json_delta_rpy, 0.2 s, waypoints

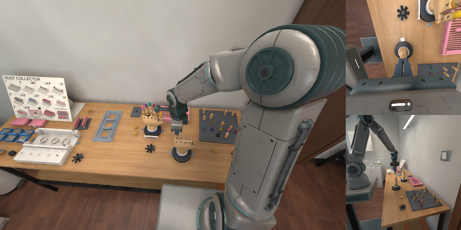R 393 180 222, 0 0 -100, 100 2 0, 3. Base. Camera 1 158 784, 66 7 -75, 10 -99 0

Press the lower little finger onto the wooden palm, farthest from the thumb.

{"arm": {"position": {"x": 0.2, "y": 0.0, "z": -2.5}, "grip": 0.00}}
